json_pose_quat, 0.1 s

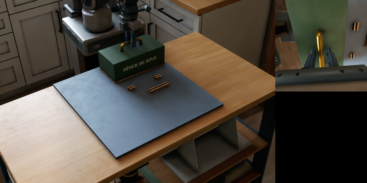R 387 14 142, 0 0 -100, 100 7 0, 28. Base. Camera 1726 -684 1015, -70 38 -60, 49 87 -3
{"arm": {"position": [0.387, 0.014, 0.142], "rotation": [0.001, 0.682, 0.731, 0.000], "gripper": 0.028}, "base": [0.000, 0.000, 0.000]}

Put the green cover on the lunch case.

{"arm": {"gripper": 0.046}}
